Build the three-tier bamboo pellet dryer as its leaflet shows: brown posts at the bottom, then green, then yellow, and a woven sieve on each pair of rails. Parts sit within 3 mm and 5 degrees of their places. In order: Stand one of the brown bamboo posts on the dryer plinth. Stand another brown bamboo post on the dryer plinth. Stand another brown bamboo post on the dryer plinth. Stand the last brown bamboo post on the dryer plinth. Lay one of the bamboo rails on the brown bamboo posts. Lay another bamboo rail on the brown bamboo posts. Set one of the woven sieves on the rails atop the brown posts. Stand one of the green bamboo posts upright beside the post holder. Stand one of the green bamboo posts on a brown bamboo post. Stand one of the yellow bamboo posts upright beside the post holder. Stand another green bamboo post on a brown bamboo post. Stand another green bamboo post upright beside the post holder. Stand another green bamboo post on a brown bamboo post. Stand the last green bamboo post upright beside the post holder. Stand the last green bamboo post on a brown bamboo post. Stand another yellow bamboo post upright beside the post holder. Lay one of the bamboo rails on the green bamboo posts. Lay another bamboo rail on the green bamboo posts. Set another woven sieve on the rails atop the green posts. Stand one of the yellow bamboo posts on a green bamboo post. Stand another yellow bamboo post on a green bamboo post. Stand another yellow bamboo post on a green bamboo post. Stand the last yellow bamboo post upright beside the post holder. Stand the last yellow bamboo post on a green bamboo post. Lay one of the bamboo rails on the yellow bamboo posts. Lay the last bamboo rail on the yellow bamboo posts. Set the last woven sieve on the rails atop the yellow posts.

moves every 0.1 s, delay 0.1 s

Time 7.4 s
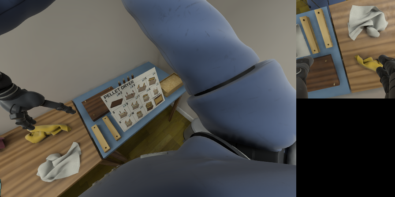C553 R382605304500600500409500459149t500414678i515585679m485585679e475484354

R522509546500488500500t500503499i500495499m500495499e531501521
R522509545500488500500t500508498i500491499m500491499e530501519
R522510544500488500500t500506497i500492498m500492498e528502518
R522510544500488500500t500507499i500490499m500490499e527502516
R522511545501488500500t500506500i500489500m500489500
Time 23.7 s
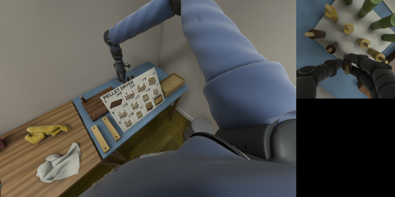C553 R440648422500600500486500401008t500483676i515512677m485516677e533513390

R480475466t500513494
R475483456500500499500t500515493i500489495m500486495e481490494
R473489452t500517492i500487494m500485494e477493494
R473493452t500518492m500484494e477498495
R472497451e475502496
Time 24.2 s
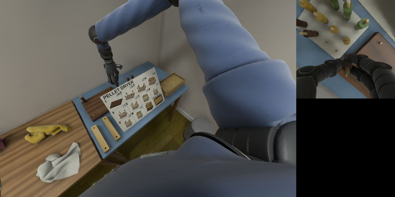C553 R429638401500600501486501401008t500484675i515512677m485516677e527505387

R473499451e474505496
R473500450e473505495
R473501451e470504493
R472500451500500499500
R473500451
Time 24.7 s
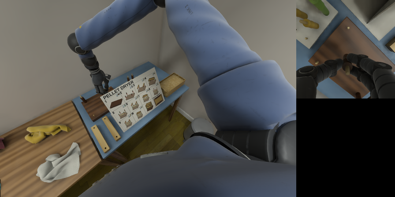C553 R414639375501600501486501401007t500484675i515511677m485516678e513505383

R472500450i500489496m500483493
R473501451
R473502451e466505487
R475502454
R478502461
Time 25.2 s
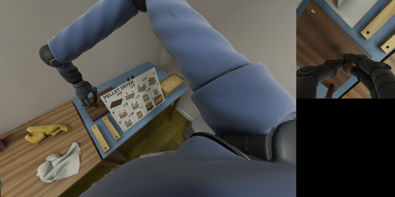C553 R400640348501600501486501401006t500484675i515510677m485517678e494507377

R483504471
R491506483
R496506492
R499503497i500491496m500482492
hold
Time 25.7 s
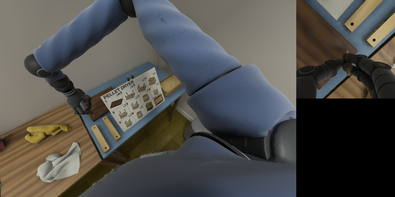C553 R394643338502600501486501401006t500484675i515510677m485517678e484511373

hold
hold
R501499499
R502500499499500501500
R503501499
R503502499499500501500
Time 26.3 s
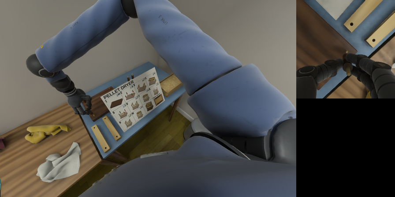C553 R395643338501600500486500401006t500484675i515510676m485517678e485511374

R503501498499500501500
R503501499498500501500
R502501499
R502501499499500501500
R503501499499500501500
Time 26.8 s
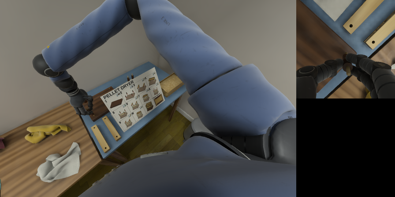C553 R396644337499600497486497401006t500484675i515510676m485517678e488513376

R503502499498500501500
R502503499
R501503499i500492497m500481491
R501504499
R500504498t500516493m500481492
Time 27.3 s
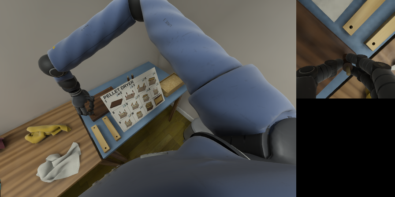C553 R397646337498600495486495401006t500484675i515510676m485517678e491515378

R500504498t500511495i500497499m500486494
R500504499
R499504499
R499504499
R500505499
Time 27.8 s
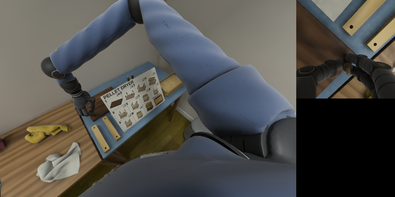C553 R397649337498600495486495401007t500484675i515510677m485517678e490517378

R500504499
R500502499
R500501499t500513495i500495499m500484493
Rt500515494i500494498m500482492
Rt500517492i500492497m500481491
Rt500516493i500493497m500482492
Rt500507497i500497499m500492497
R500500499t500499500i500501500m500501500
Rt500498500i500502500m500502500
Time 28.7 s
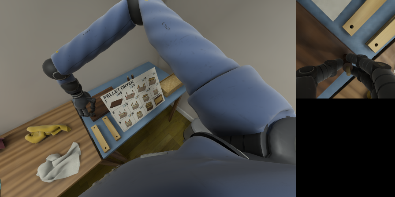C553 R397650337498600495486495401007t500484675i515510677m485517677e490518378

Rt500497500i500503500m500503500
Rt500496500i500505500m500503500
Rt500489501i500516501m500509500
Rt500488501i500518501m500511500
Rt500492501i500513501m500507500
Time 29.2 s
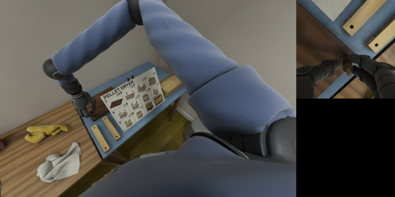C553 R398651337498600495486495401024t500476676i515519677m485524678e490519378

R499498499m500502500
R499492499e501493499
R500482499
R501471501500500500500
R503463504
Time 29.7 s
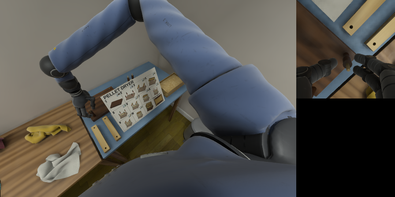C553 R398645337498600495486495401036t500470676i515529678m485528678e491515377

R508466513
R514477524
R519488535e527490508
R523496542501500499500e529493509
R525500544e529498510
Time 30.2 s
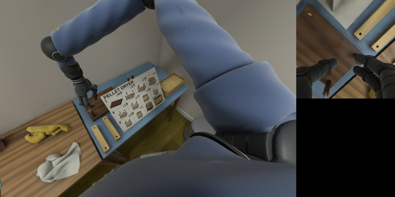C553 R405633350497600495486495401036t500470676i515529678m485528678e502506380

R526500544e529499509
R526500544e528499508
R525500544501500499500
R525500544
R525500544502500499500
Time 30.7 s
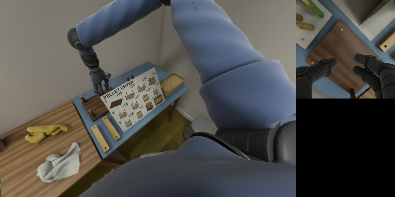C553 R418633375498600496486496401036t500470676i515529678m485528678e518504385

R525500544
R525500544e522500504
R525500544e519499503
R525500543502500500500e518501503
R525500544e516502503
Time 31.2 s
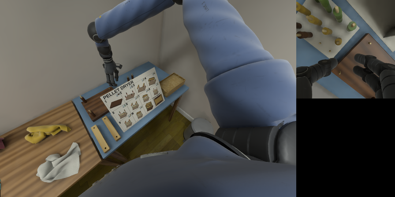C553 R432634400499600497486497401036t500470676i515529678m485528678e531504387

R525500543
R525500544501500499500
R524500543502500499500
R520502536
R516504528
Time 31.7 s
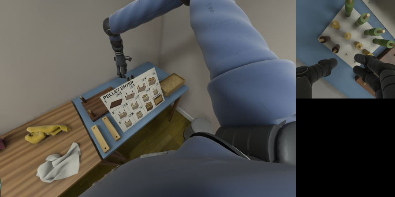C553 R446635425499600499486499401036t500470676i515529678m485528678e539505388

R510507518
R504510506
R500508500
hold
hold
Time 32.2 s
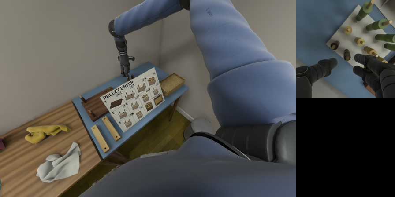C553 R449640432500600499486499401036t500470676i515529678m485528678e541508389

R500499498
hold
R500501499e495502500
R499509499
R499517499
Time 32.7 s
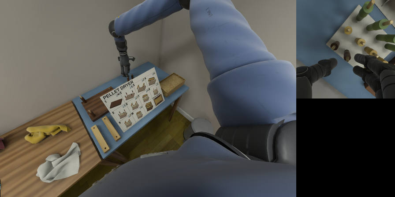C553 R450640432500600500486500401036t500470676i515529678m485528678e540508389

R500525499
R500527499
R500521498
R500512498t500505500i500496500m500496500
R500505499
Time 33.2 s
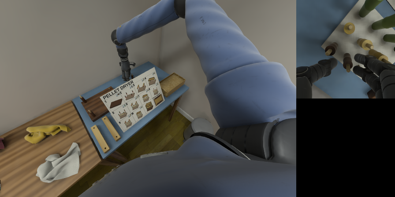C553 R450653431500600499486499401036t500470676i515529678m485528678e539516391

Rt500505500m500496500
Rt500505500i500496500m500496500
Rt500505500i500496500m500496500
Rt500505500m500496500
Rt500505500i500496500m500496500
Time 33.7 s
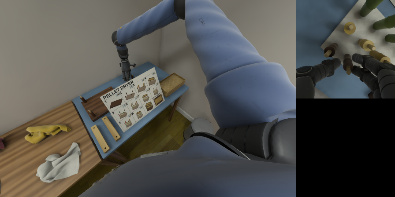C553 R450654432500600500486500401022t500478676i515523678m485522678e539517392

Rt500505500i500496500m500496500
Rt500505500m500496500
Rt500505500i500496500m500496500
Rt500499500i500500501m500501500
Rt500505498i500496499m500496499
